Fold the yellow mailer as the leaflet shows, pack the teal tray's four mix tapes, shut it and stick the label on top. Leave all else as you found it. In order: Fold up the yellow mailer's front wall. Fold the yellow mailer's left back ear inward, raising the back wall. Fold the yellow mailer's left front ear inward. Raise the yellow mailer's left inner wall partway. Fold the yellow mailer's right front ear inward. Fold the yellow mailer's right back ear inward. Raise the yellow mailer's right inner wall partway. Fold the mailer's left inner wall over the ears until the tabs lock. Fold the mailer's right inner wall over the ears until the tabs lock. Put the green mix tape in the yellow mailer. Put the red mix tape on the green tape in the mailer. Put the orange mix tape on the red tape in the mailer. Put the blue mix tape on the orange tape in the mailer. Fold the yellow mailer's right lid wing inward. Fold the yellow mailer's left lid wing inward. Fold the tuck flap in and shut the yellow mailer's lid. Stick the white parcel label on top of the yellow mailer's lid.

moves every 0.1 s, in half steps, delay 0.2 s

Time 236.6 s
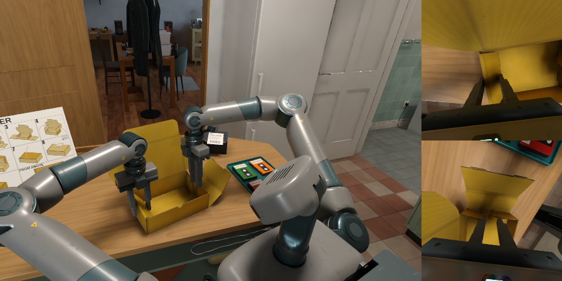C529 R494666457506599491555489418030e575591469 L448675427501600501583498555031e398612356

L489502491
L489500491498500500490
L489498493498500502480
R502514502
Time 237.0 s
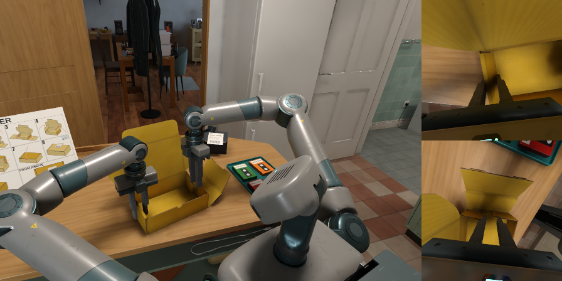C529 R495666457505599491556489418030e575591469 L447677426501600501583499555024e398613356

L500500500
hold
hold
L502512500500502500500
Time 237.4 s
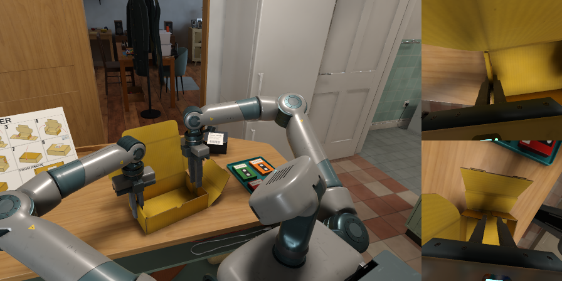C529 R494666457506599491556489418030e575591469 L445677425500600500583500556009e398613355

L502524500
L502534500
L502544500
L502548500
L502546500
L502538500
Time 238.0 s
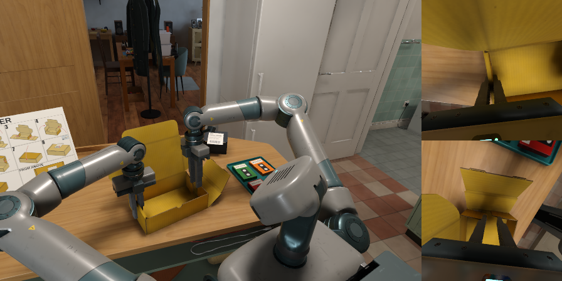C529 R494666457506599491556489417030e575591469 L445677425500600501583500556009e397614355

L502532500500504498504
L502522500498504498500
L502512500e500502502
L502510500e503500504
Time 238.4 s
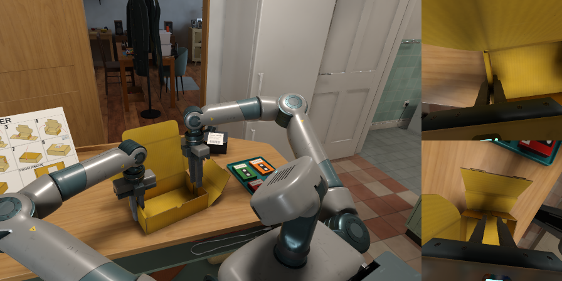C529 R495666457506599491555489417030e575591469 L445680425499600501583500556010e397615355

hold
hold
hold
hold
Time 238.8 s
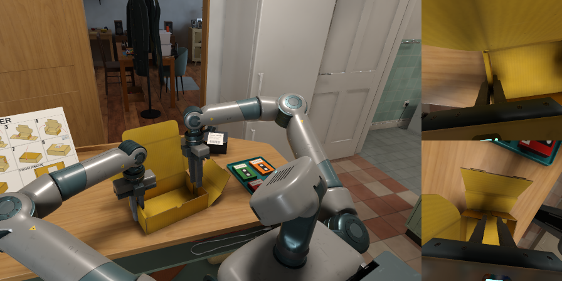C529 R495666457506599491555489418030e575591469 L445680425499600501583500556009e397614355

hold
R496510499
R491504495
R491476495
R498446500500494502500
R514422514503476504500
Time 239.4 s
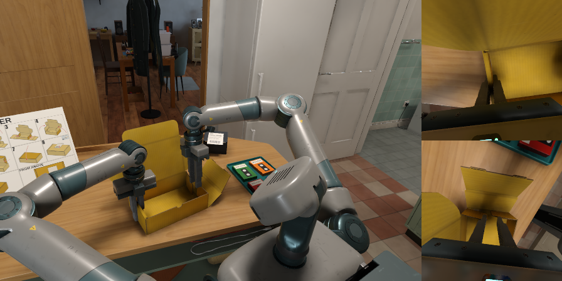C529 R494666456506599491555489418031e574591469 L445680425499600501583500556009e397614355

R532418528507452507500e538478497
R544430543510428511500e553490505
R551440552510412513488e564502514
R556454555508402511500e569518521
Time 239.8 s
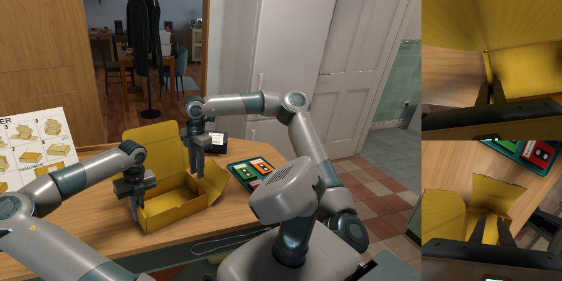C529 R496654459505600494568492427032e576588468 L445680425499600501583500556009e397614355

R558466557506400511488e570530527
R558482555503398510500e567540529
R558492555501398508495e564546528
R560498555501398506500
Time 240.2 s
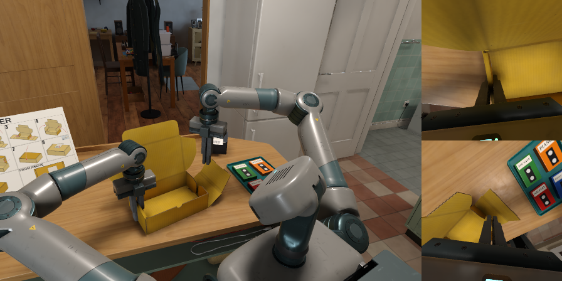C529 R505647468499600499596501473004e588589470 L445680425499600501583500556009e397614355

R560504553501400506500
R564518554499410508500
R563540552497426510500
R561578546495452509500e574574522
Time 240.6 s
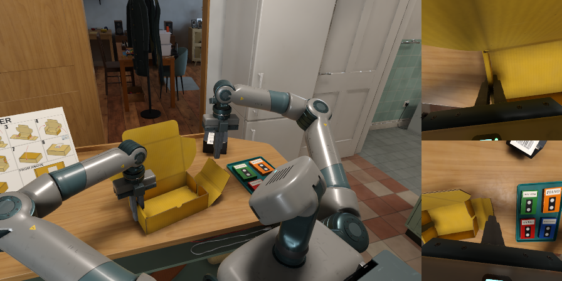C529 R515647477495600498595505530000e599597474 L445680425499600501583500556009e397614355

R545612532495474509500e565576519
R511630507
R473620481
R447566463502500500500
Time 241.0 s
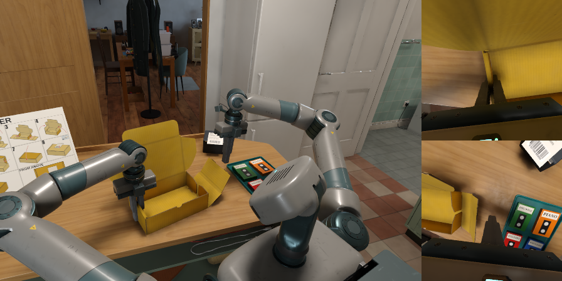C529 R523657483491599494583511554000e611608478 L445680425499600501583500556009e397614355

R435508454504500497500
R435466452505500495500
R435454452505500491500
R437458454505500491500e409452486
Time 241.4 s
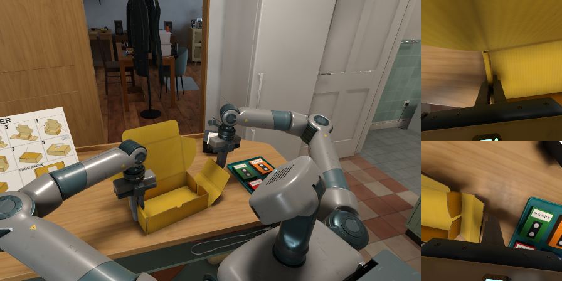C529 R516670479491599494582511556000e608614480 L445680425499600501583500556009e397614355

R440466458507502489500
R444472461509500489500
R447476463510500487500
R451480464510500487500
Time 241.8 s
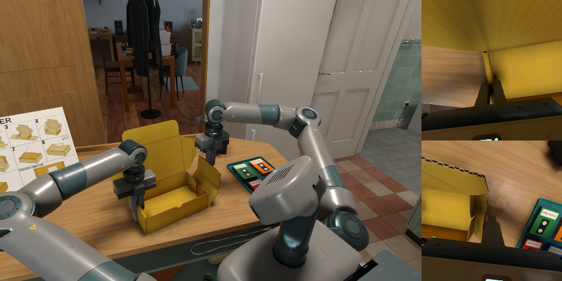C529 R506663472497600497583504555000e594607479 L445680425499600501583500556009e397614355

R453486466510500487500
R460496471509500489500
R467504476
R475512481
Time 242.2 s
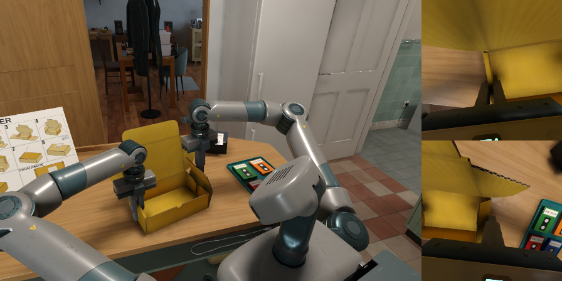C529 R497660466505600503583494555000e579601475 L445680425499600501583500556009e397614355

R482520486
R484528488
R484534488496500503500
R487538490497500504500
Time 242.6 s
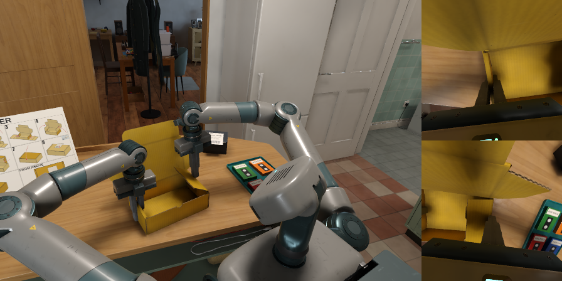C529 R493661463507600505583491555000e572600473 L445680425499600501583500556009e397614355

R489540491495500505500
R491536493497500504500
hold
R493530495
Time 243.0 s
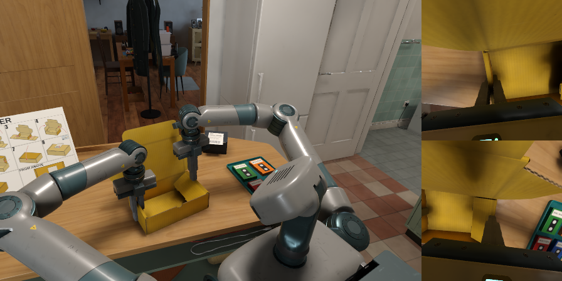C529 R492664462506600504583493555000e571602474 L445680425499600501583501556009e397614355

hold
hold
R497514496
R502498502495500505500e519502506
R518488512488500516500e555508517
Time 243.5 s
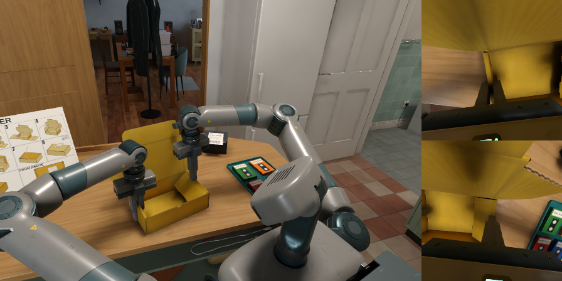C529 R492664462506600505583493555000e570602474 L445680425499600501583501556009e397614355

R535482520481500527500
R565484521472500544500
R587492517461500556500
R576504510454500565500
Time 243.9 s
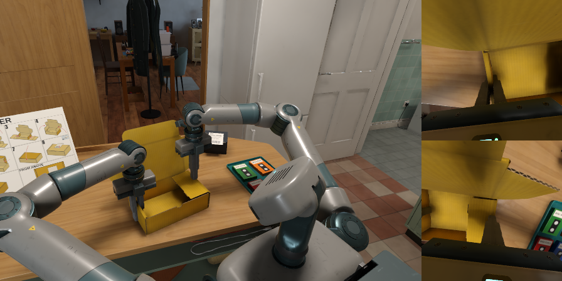C529 R493662463500600500583500555000e577603475 L445680425499600501583500556009e397614355

R549514504452500567516e686624519
R507518493463500553500e616598509
R475518479476500533528e547564506
R455512468488500516500
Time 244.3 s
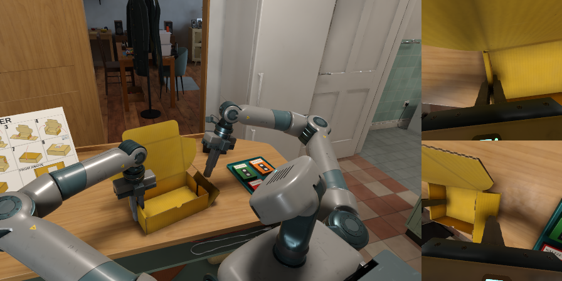C529 R505662465467592478576539551006e609618481 L445680425499600501583501555009e397614355

R447508463
R447504463500500500500
R449504464503500496500
R460508471515500478500
